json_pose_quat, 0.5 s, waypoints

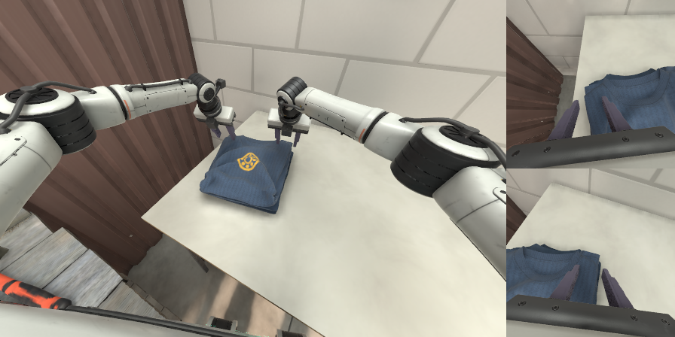R 702 -44 101, 45 -7 -89, -15 -99 0, 55. L 720 206 94, 45 -5 -89, -12 -99 -1, 55. Base. Head 8 46. Camera 150 11 503, 69 10 -72, 14 -99 0
{"right": {"position": [0.702, -0.044, 0.101], "rotation": [0.018, 0.969, -0.075, 0.234], "gripper": 0.055}, "left": {"position": [0.720, 0.206, 0.094], "rotation": [0.011, 0.971, -0.062, 0.231], "gripper": 0.055}, "base": [0.000, 0.000, 0.000], "head": [0.141, 0.799]}

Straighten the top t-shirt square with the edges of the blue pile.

{"right": {"position": [0.706, -0.045, 0.081], "rotation": [0.019, 0.971, -0.075, 0.227]}, "left": {"position": [0.724, 0.205, 0.075], "rotation": [0.014, 0.973, -0.061, 0.223]}, "head": [0.142, 0.799]}
